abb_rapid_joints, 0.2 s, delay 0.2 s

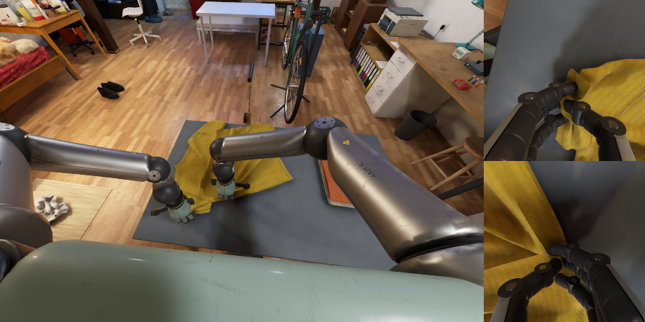R joints 78 -7 -112 79 -68 -8 -3, 426 98 28, -1 0 -100, -100 0 1, 0, tips 0 -12 143, 23 -8 143, 0 5 148, -23 -8 143. L joints 81 55 -124 127 -58 -27 -3, 321 255 32, 0 -1 -100, 93 36 0, 0, tips 0 8 143, 23 7 143, 0 -10 147, -23 2 144. Torso joints 798. Base. Head 5 55. Camera 131 9 734, 57 5 -82, 9 -100 0
T_ROB_R: MoveAbsJ [77.8,-7.2,-111.8,78.8,-67.8,-8.1,-3.0], vmax, fine, tool0;
T_ROB_R: g_MoveTo 0.0;
T_ROB_R: Set_thumb [0.0,-11.9,143.0];
T_ROB_R: Set_index [23.0,-7.5,142.8];
T_ROB_R: Set_middle [0.0,4.9,148.4];
T_ROB_R: Set_ring [-23.0,-7.6,143.2];
T_ROB_L: MoveAbsJ [81.3,54.6,-123.5,126.8,-57.9,-27.5,-3.3], vmax, fine, tool0;
T_ROB_L: g_MoveTo 0.1;
T_ROB_L: Set_thumb [0.0,7.8,143.3];
T_ROB_L: Set_index [23.0,7.1,143.0];
T_ROB_L: Set_middle [0.0,-10.0,147.2];
T_ROB_L: Set_ring [-23.0,2.1,144.0];
Set_torso [798.2];
Set_base [0.0,0.0,0.0];
Set_head [5.0,54.9];

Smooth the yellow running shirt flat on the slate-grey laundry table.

T_ROB_R: Set_thumb [0.0,-1.6,137.9];
T_ROB_R: Set_index [23.0,-8.3,142.4];
T_ROB_R: Set_middle [0.0,-9.4,142.1];
T_ROB_R: Set_ring [-23.0,-8.0,142.6];
T_ROB_L: MoveAbsJ [81.3,54.7,-123.6,126.9,-57.9,-27.5,-3.3], vmax, fine, tool0;
T_ROB_L: g_MoveTo 0.0;
T_ROB_L: Set_thumb [0.0,-4.5,136.8];
T_ROB_L: Set_index [23.0,7.6,142.8];
T_ROB_L: Set_middle [0.0,1.5,142.9];
T_ROB_L: Set_ring [-23.0,4.6,142.3];
Set_base [-0.7,0.0,0.0];
